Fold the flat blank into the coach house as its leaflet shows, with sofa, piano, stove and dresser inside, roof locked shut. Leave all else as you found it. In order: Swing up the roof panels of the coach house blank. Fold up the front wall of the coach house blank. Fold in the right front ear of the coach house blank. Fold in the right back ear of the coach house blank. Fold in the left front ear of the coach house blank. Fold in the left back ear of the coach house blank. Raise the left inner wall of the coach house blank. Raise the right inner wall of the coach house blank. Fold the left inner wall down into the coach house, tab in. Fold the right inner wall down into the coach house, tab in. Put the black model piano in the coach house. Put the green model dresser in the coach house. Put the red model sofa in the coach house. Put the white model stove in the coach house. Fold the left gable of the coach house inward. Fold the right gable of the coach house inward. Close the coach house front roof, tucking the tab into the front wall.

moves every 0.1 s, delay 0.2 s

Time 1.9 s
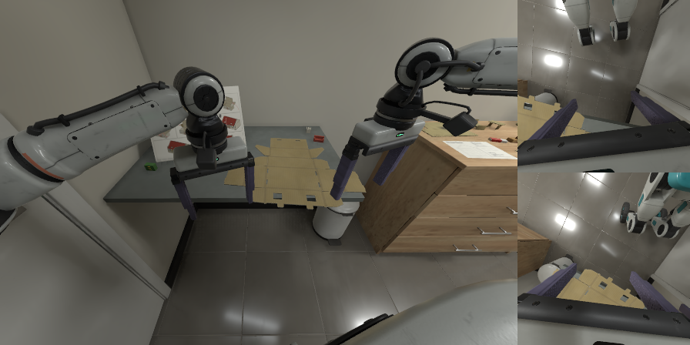C540 R563578326500600500407500463128e622508279 L479586317500600500407500463128e421536273

hold
R500497500 L500497500
R500491500e500491500 L500491500e500491500
R500483500e500482500 L500483500e500482500
R500477500e500478500 L500477500e500478500
R500474500e500478499 L500475500e501477500
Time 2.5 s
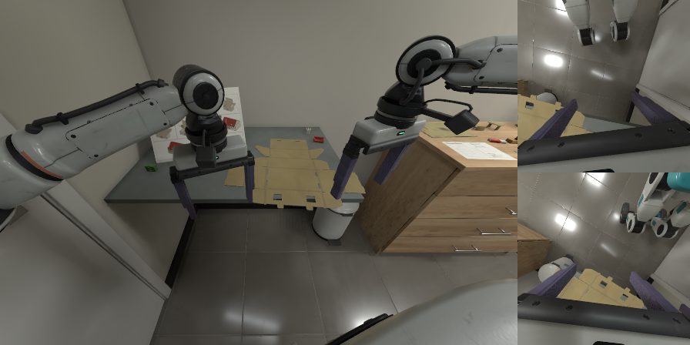C540 R563578326500600500407500463128e622509279 L479586317500600500407500463128e421537273

R500477500e500479499 L500478500e500479500
R500481500e500480500 L500480500e500481500
R500484500e500481501 L500483500e499482500
R500489500e501485501 L500489500e499486500
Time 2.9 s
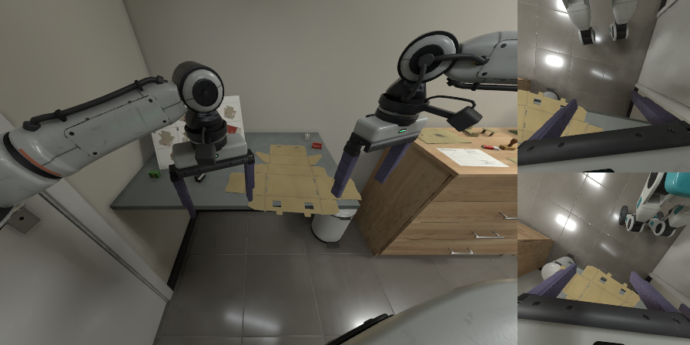C540 R563576326500600500407500463128e622508279 L479585317500600500407500463128e421536273

hold
hold
hold
L500499500
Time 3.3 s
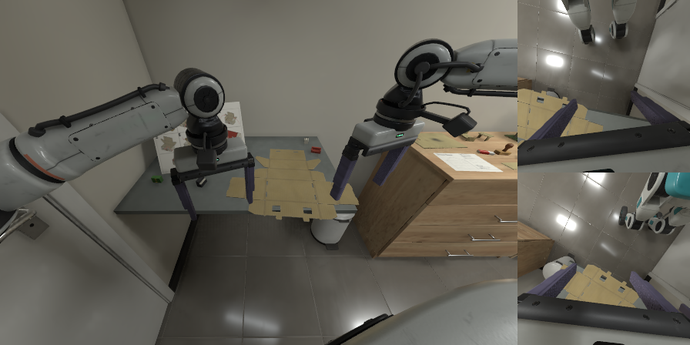C540 R563579326500600500407500463128e622508279 L479587317500600500407500463128e421536273

hold
B500500497
B500500487
B500500471
B500500456
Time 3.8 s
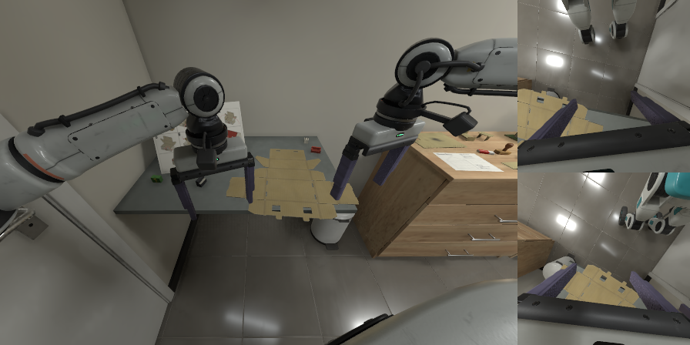C540 R563578326500600500407500463128e622508279 L479586317500600500407500463128e421536273

L502500500 B500500445
R501500499 B500500437
R501500499 B500500432
B500500432
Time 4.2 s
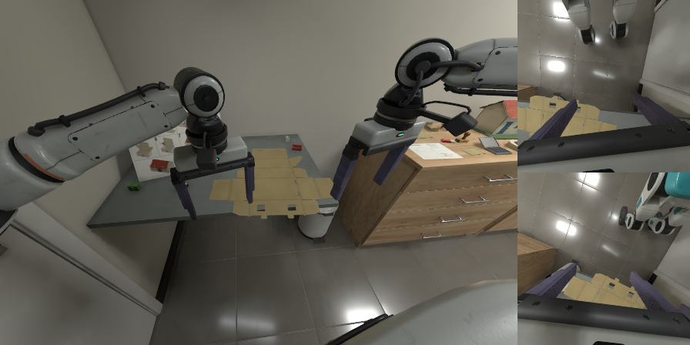C540 R563578326500600500407500463128e622508279 L479586317500600500407500463128e421536273

B500500436
R500500500 B500500444
B500500455
B500500469
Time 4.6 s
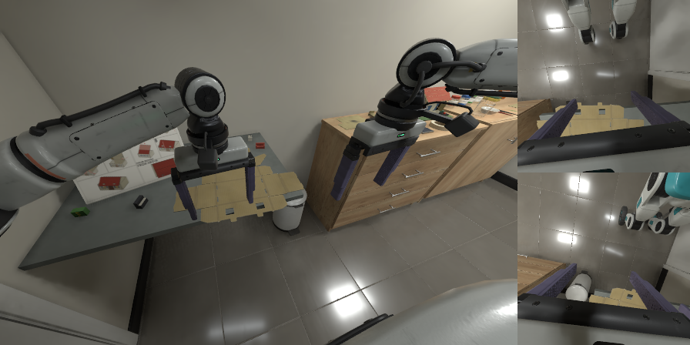C540 R563578325500600500407500463128e624509277 L480586317500600500407500463128e422536275

R499500500 B500500484
R498500501 L498500500
hold
hold
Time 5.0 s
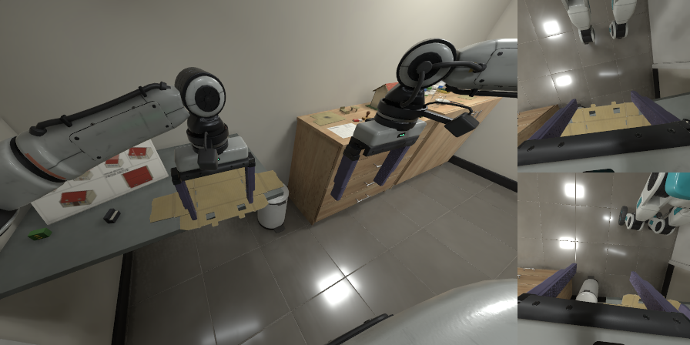C540 R563578325500600500407500463128e623509279 L479586317499600500407500463128e421536273

hold
hold
hold
L498502501501499501500
L495506502501497502500
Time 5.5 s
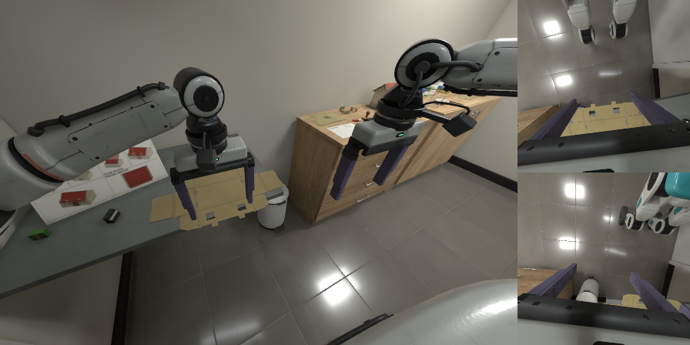C540 R563578326500600500407500463128e622508279 L479586317500600500407500463128e421536273

L493510503502496503500
L490513504503495504500
L488516505504493505500e496510499
Re500500500 L485520506506492506500e497512499
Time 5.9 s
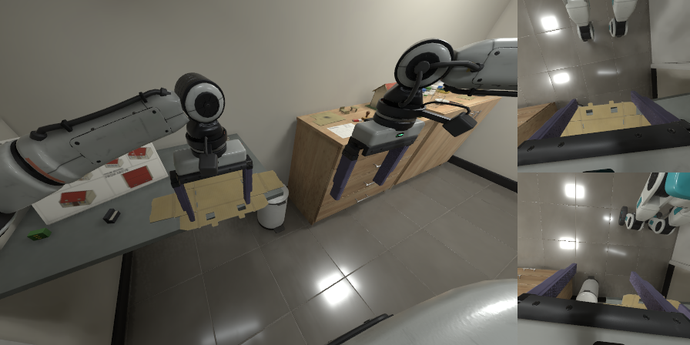C540 R563578326500600500407500463128e622508279 L477589318497600502408498460128e420537272

Re500500500 L483523507507491507500e496512498
L481524507508490508500e496513498
L480526506509489508500e493514496
L480528506511489508500e494517496
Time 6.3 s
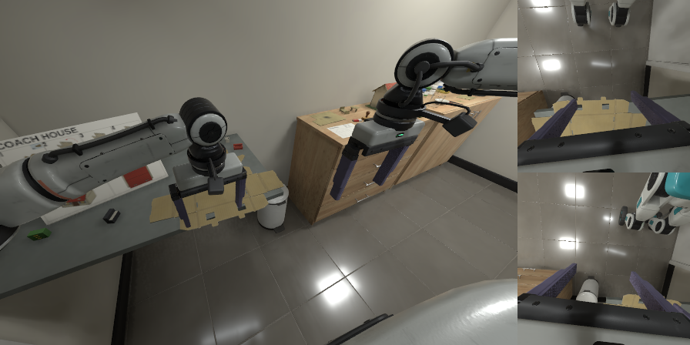C540 R563578326500600500407500463128e622508279 L471597320487599509414494449128e418541272

L480528505513489507500
L481528504514489506500
L483528503516490506500
L487528501517492504500
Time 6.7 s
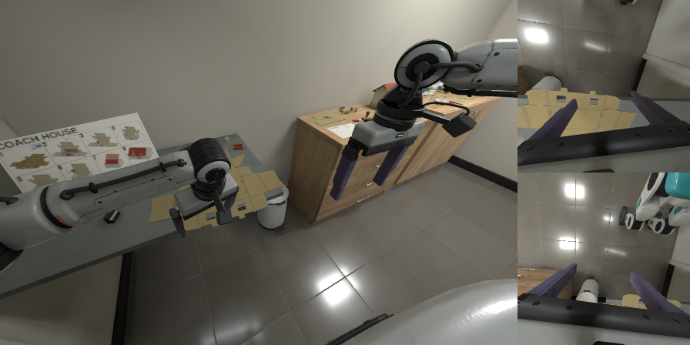C540 R563579326500600500407500463128e622508279 L462610323473594522426494434128e415549270

L496524503518494500500
L513514512521499495500e496522492
L536499524524507489500
L558483531525515485500
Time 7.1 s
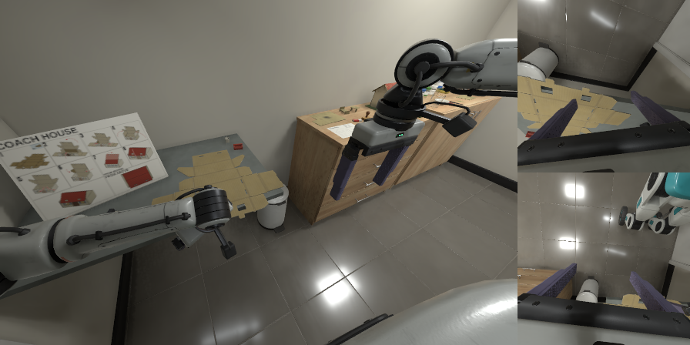C540 R563579326500600500407500463128e622508279 L457622324464584541435509425128e412557267

L571469530526520483500
L578458523527522482500
L578450513527524484500e504508499
L571444503528528491500e500498501
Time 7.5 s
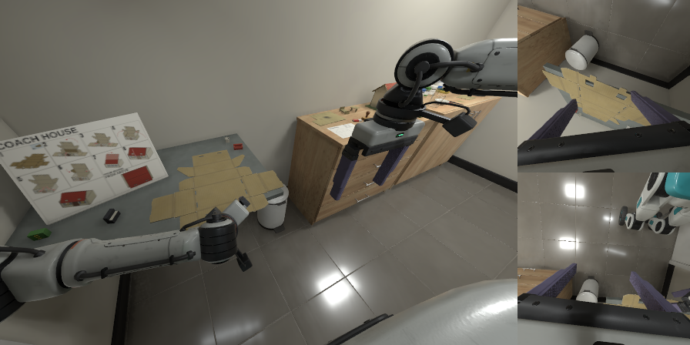C540 R563579326500600500407500463128e622508279 L479616336492567574429548449128e413564265

L559443494530532501500e492490500
L549449484532534510500e486481500
L543461471533536517500e486472501
L540476457532536521500e485471500
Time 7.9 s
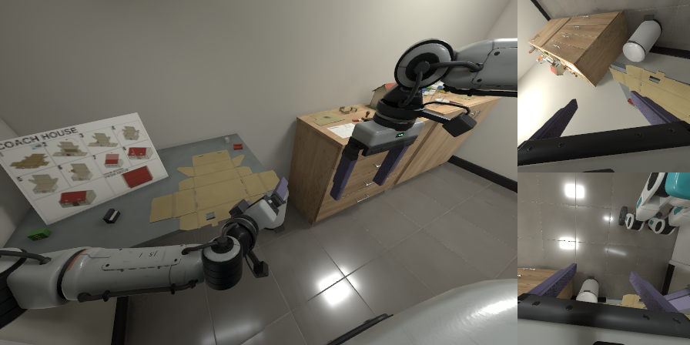C540 R563579326500600500407500463128e622508279 L510593338534530589427568505128e413564265

L534492446530536524500e485472498
L525508438528537526500e486470497
L519519431528538529500e488470497
L522521424533541531500e499469502
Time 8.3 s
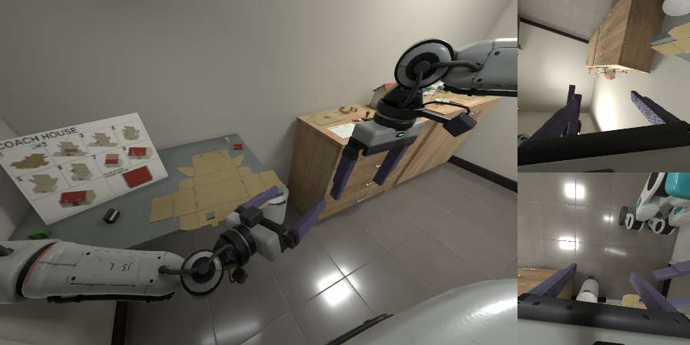C540 R563578326500600500407500463128e622508279 L528582320573508567433526569128e408552265

L525518421540545531500e510469508
L520520423544547530500
L506526432544546528500
L490534444540543527500
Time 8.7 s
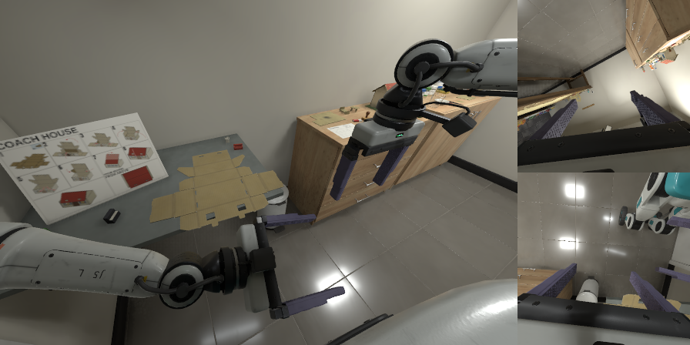C540 R563579326500600500407500463128e622508279 L538590287594526521490463592128e407539266

L474541459532536526500e513483504
L462544473523528525500e505496501
L456542487519520524500e502499501
L456537498519515523500e503500501
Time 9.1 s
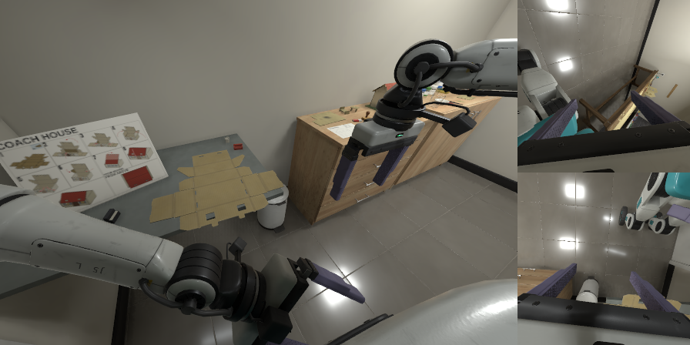C540 R563579326500600500407500463128e622508279 L534605262577562489561432540128e416527270

L458531509519512522500e503498502
L460523518519510520500e503498501
L464515524520508517500e502497501
L468509527520505515500e502498501
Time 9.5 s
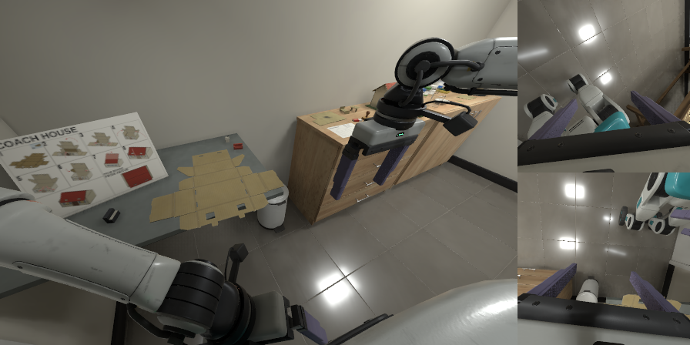C540 R563578326500600500407500463128e622508279 L515621261548588495588452503128e417526270

L473502530519504513500e503497501
L478498530518503511500e502499501
L482494528517502509500e502500501
L485492525516501507500e502500501
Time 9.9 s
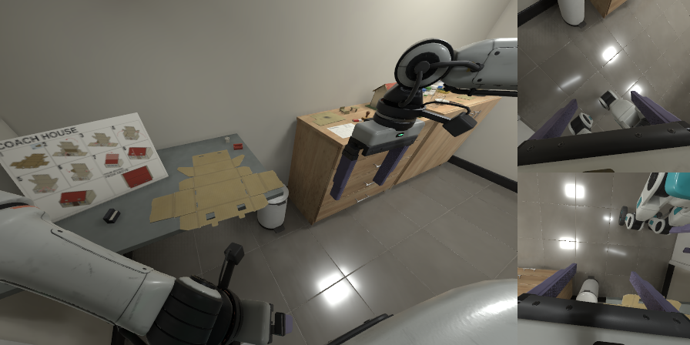C540 R563578326500600500407500463128e622508279 L501625272527594519596476483128e417526270

L488490523515501505500e502498500
L491490520513500504500e502499500
L493490516510500504500e502500501
L495491513508500503500e501500501
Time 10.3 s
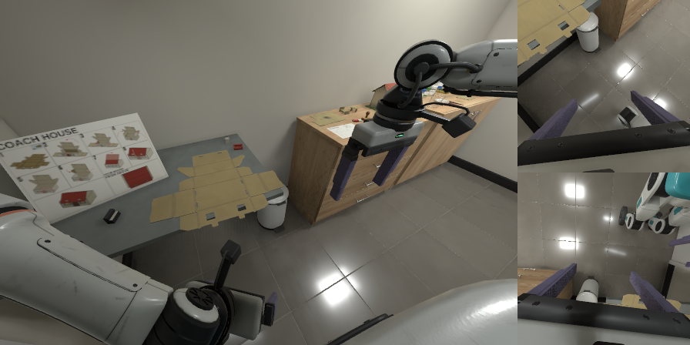C540 R563579326500600500407500463128e622508279 L494622284517589541597492477128e418525270

L497493510506500502500e501499501
L498496506504500501500
L499497503
L500500500501500500500
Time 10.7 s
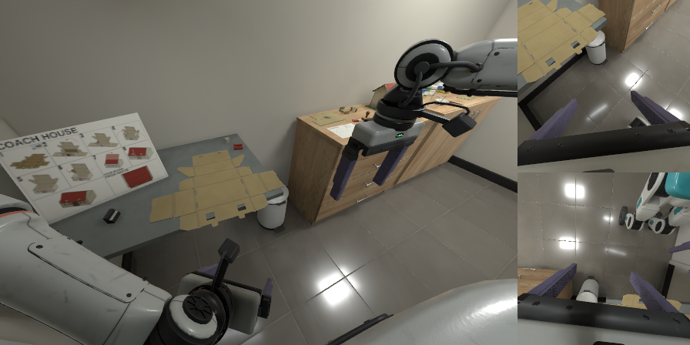C540 R563579326500600500407500463128e622508279 L491618290514584552597499476128e418525270

L500500500
hold
hold
R494502500499508500500
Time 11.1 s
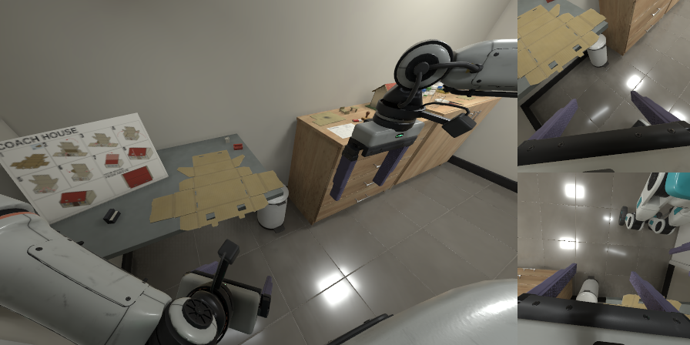C540 R563579326500600500407500463128e622508279 L491618291513583554597500476128e418525270

R488505500498519501492
R479508501496532502500
R472510501495542503486
R468511501495548503500
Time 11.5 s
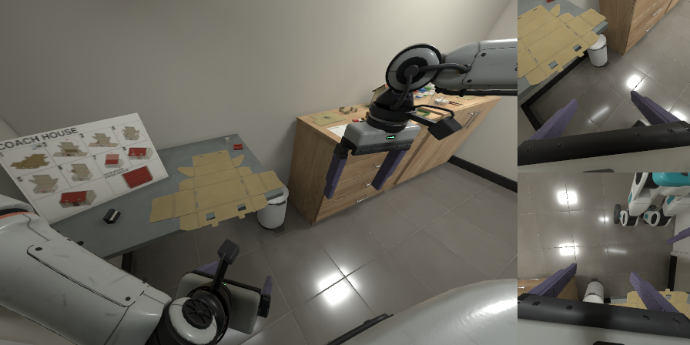C540 R558581326498600496400498491128e618503282 L491617291513583554597500476128e418525270

R466512501495551503493
R465513501494552503500
R465513502494553504494
R465512504496553505500e482492508
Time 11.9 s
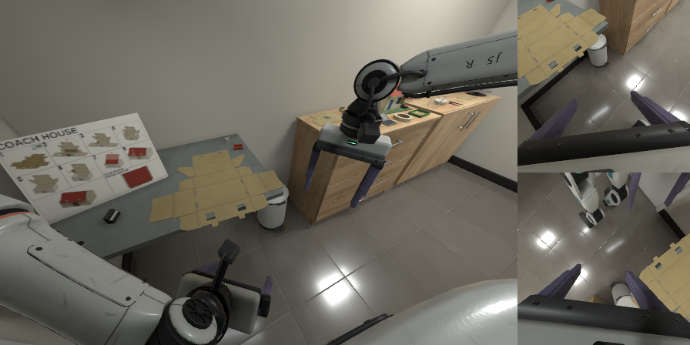C540 R545586326492599492416497554106e609496287 L491617291513583554597500476128e418525270

R465512504498552506494e483491505
R465512504500552507500
R466511505502551507493
R472509505503543506500e468481498
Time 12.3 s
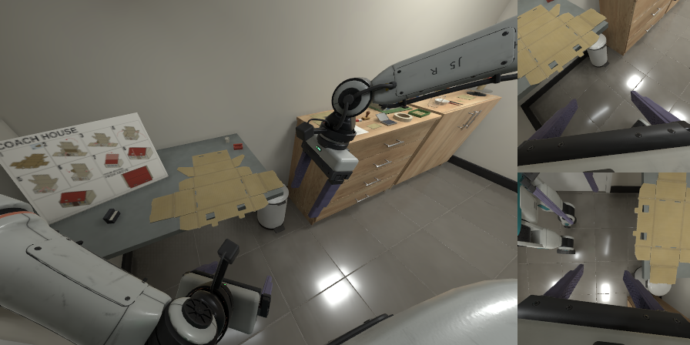C540 R530591327481598498482499598094e599490291 L491617291513583554597500476128e418525270

R478507504502535505500e484496505
R481507504502531505495e493506511
R481507504502530505500e494510515
R481507503501531504500e493514518
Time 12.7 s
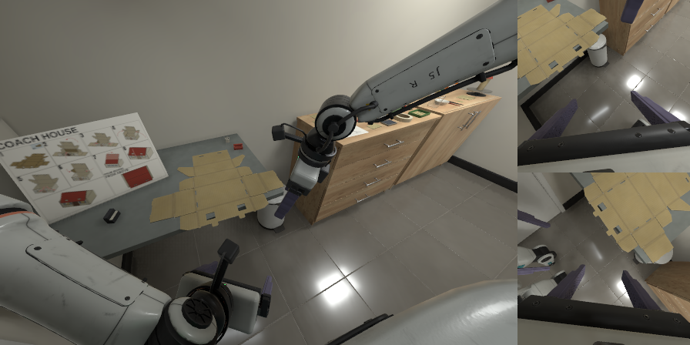C540 R518595329478596514543497590082e586483292 L491617291513583554597500476128e418525270

R481507504501531504500e491517521
R484506504502527504500e491518520
R489504503501521503500e493515516
R493503501501514503497e496512511
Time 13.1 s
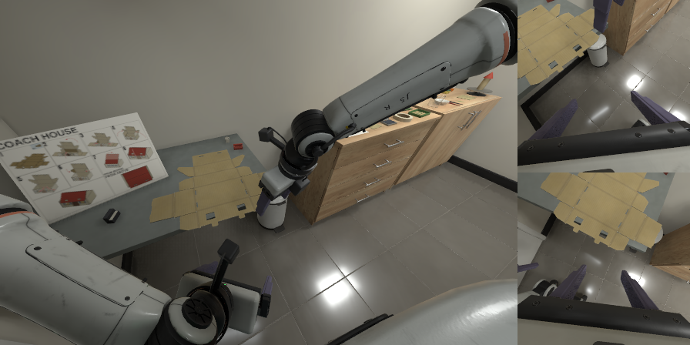C540 R510599330482595526579498562083e582489299 L491617291513583554597500476128e418525270

R495502501501509502500e498508507
R497501500500505501500e498505504
hold
hold
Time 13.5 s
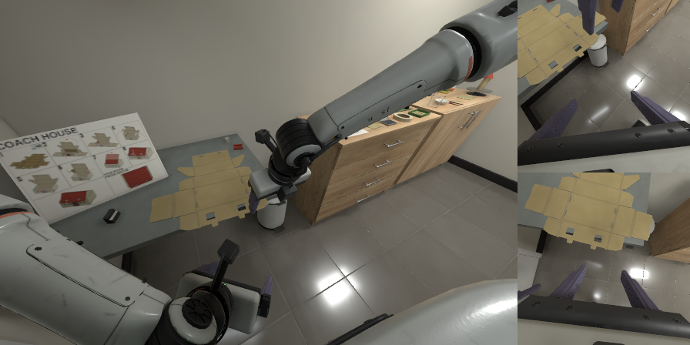C540 R506600331485594531589500545083e579494305 L491617291513583554597500476128e418525270

hold
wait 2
B503500500
B510500500
R500501501 B521500500
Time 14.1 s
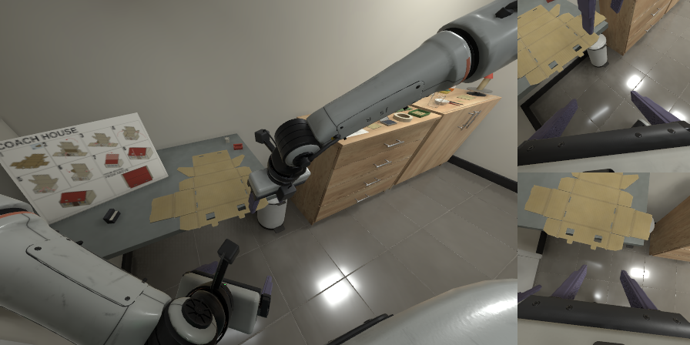C540 R506600331485594531590500545080e579495305 L491617291513583554597500476128e418525270

B532500500
B542500500
B550500500
B557500500
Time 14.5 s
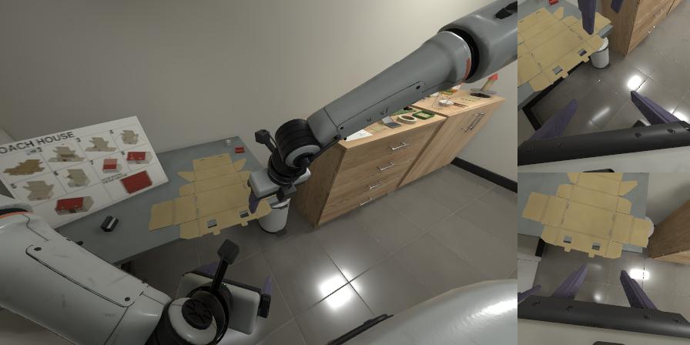C540 R506600331484594531589500545080e580495303 L491617291513583555597500476128e419525268

B561500500
B564500499
B565500499
B563500500
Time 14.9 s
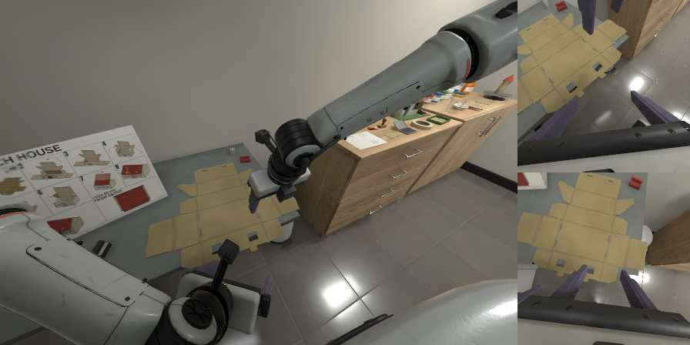C540 R507600331484594531590500545080e581495302 L491617291513583554597500476128e420525267

B560500500
B556500500
B550500500
B541500500
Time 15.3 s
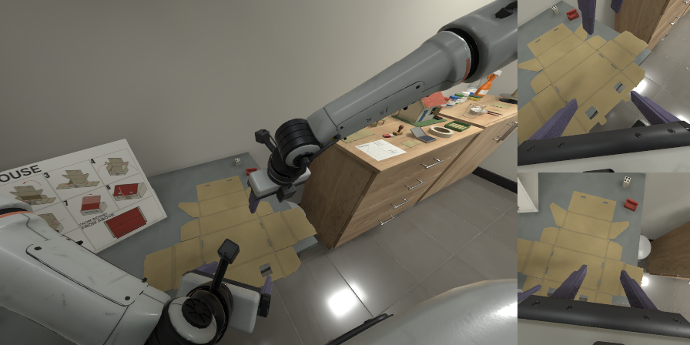C540 R507600331485594531590500545080e581495302 L491617291513583554597500476128e419525267

B532500500
B521500500
B510500500
hold
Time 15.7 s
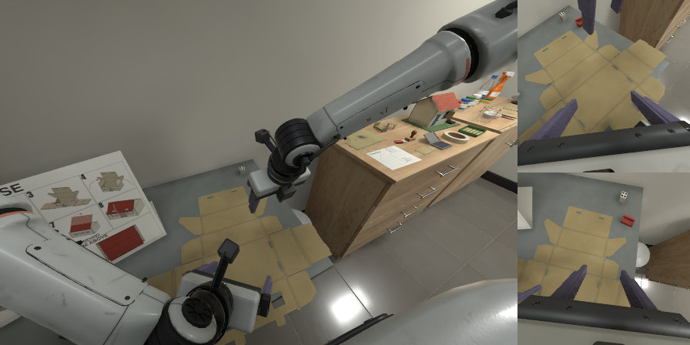C540 R507600331485594530590500545080e580495304 L491617290513583554597500476128e419525269

hold
hold
hold
hold
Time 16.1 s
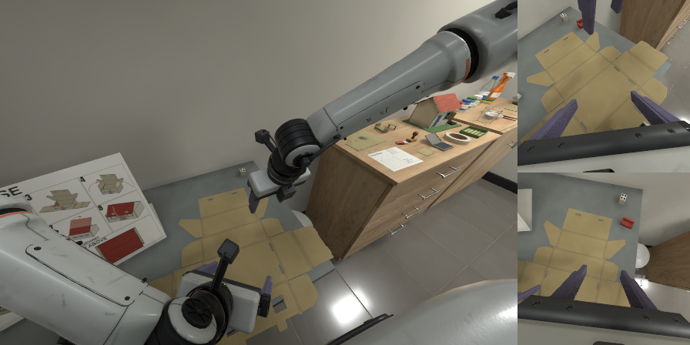C540 R506600331484594531589500545080e579495305 L491617291513583554597500476128e418525270

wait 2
R501499501
R503498504501500500500
R507496508502500501500
R510494511503500501500e511497493
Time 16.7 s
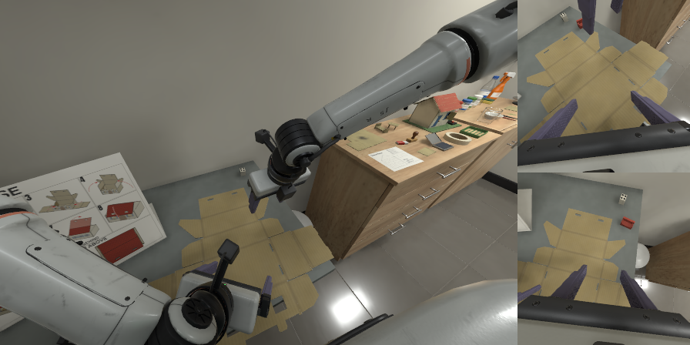C540 R507600331484594531589500545080e580495305 L491617291513583554597500476128e418525270

R513492514503500501500e512495491
R516490517504500501500e516495490
R519489519505501502500e520496488
R522488520505500502500e523497485
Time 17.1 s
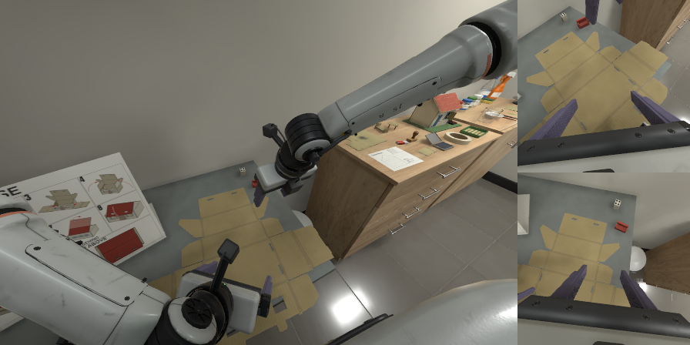C540 R511597336483592534589500545080e584493303 L491617291513583554597500476128e418525270

R524486521506500502500e526499483
R526486520506500503500e528501481
R527486518506499504500e529503480
R526486517507499504500e531506479
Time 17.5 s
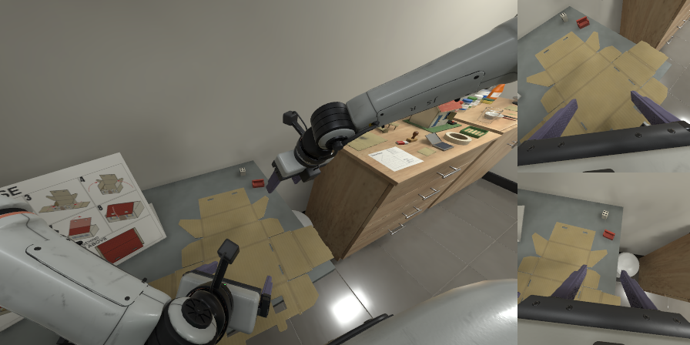C540 R520592345480589541590500544080e595493296 L491617291513583554597500476128e418525270

R525488515507498505500e531510478
R523490512507497506500e531514477
R519492509507496506500e531519478
R514494505507495507500e528524480
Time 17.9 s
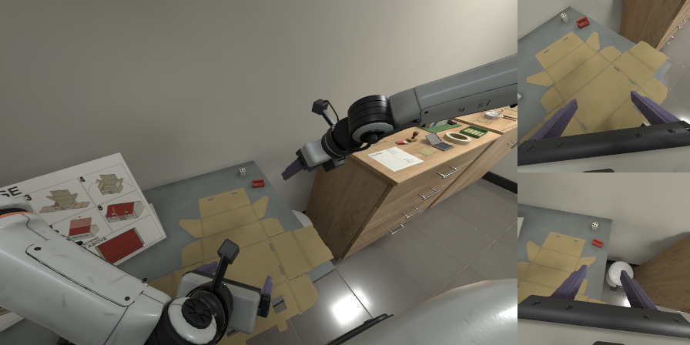C540 R532586353472583549588502547080e609496287 L491617291513583554597500476128e418525270

R508496504507495508500e528529482
R503498503507495508500e525534485
R499501502506495509500e522538488
R496503504504497510500e518541492
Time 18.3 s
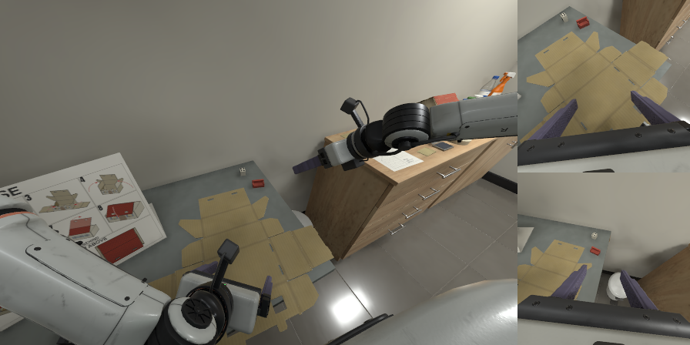C540 R538583356457571556583507555080e625511276 L491617291513583554597500476128e418525270

R495506506501500510500e513546498
R494512509497503510500e508546503
R491516511494505510500e502546510
R488521510491506509500e496545515
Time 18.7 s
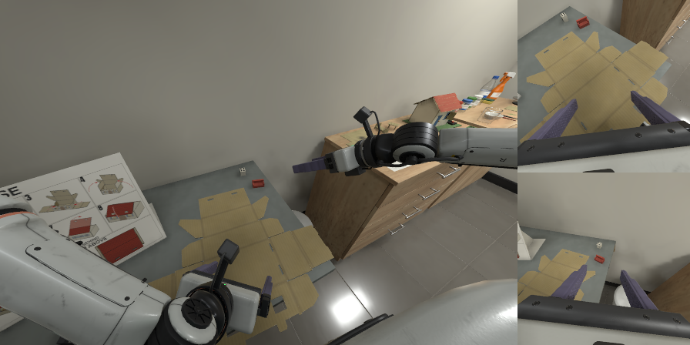C540 R537585357447563557580516558080e631525274 L491617291513583554597500476128e418525270

R482523509488506507500e490542521
R476526506486505506500e484538525
R468524504486503504500e479532529
R464523499486501502500e474527531
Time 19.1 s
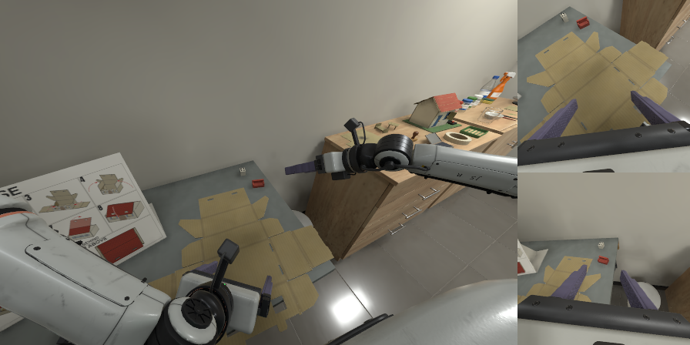C540 R531594361443563553581534548080e629545280 L491617291513583554597500476128e418525270

R460518496487499500500e471517533
R458516494489497497500e468511534
R459512492491496495500e465506533
R461509491492495494500e465500531
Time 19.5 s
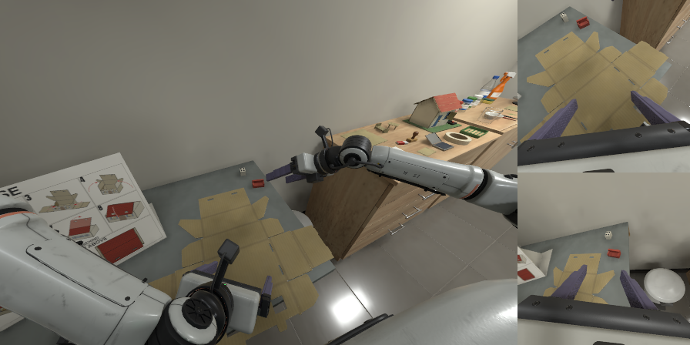C540 R515604361441571539580546538080e618556294 L491617291513583554597500476128e418525270

R465505491494495492500e464492530
R469503491496496490500e464488527
R474500493497496489500e464485524
R479499495499496489500e466484520
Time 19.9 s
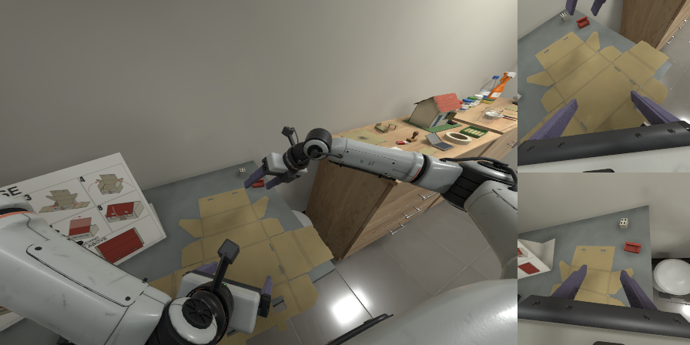C540 R498608357446580526582543538080e602556308 L491617291513583554597500476128e418525270

R484497497501497489500e467481517
R488495498502498488500e470478514
R491493500502498489500e472479511
R493493502503499490500e476479508
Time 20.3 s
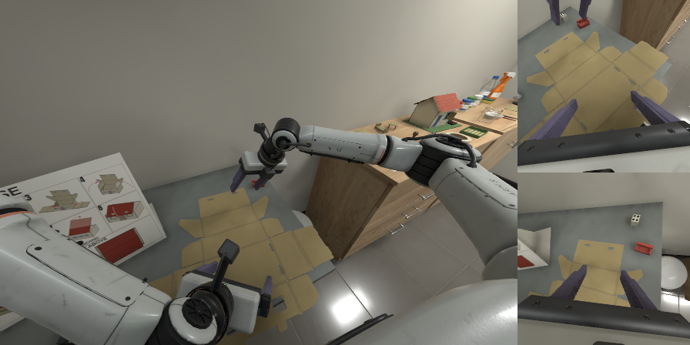C540 R488608355460589522586529542080e587549317 L491617291513583554597500476128e418525270

R496492504504500490500e479480506
R498492504504500491500e480482504
R499492504503500493500e485483502
R500493504503500494500e489486501
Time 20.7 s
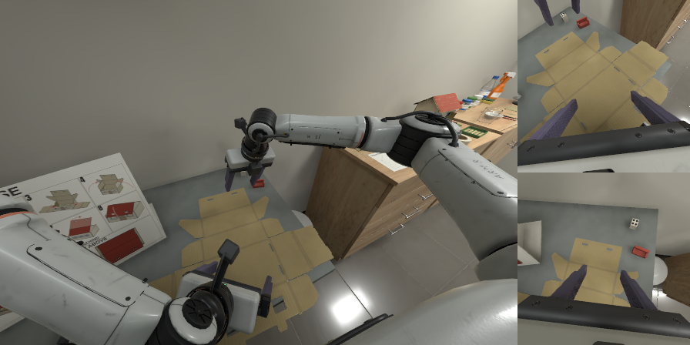C540 R485605356474593525589512544080e575540321 L491617291513583554597500476128e418525270

R501494503502501495500e490491501
R500495503502501497500e492494501
Re497497500
hold
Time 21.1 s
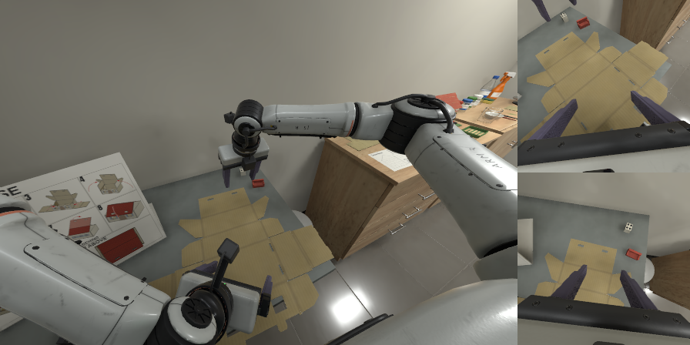C540 R485601357484594530590502544080e569534322 L491617291513583554597500476128e418525270

hold
hold
hold
R495507507 L500509501500500500488
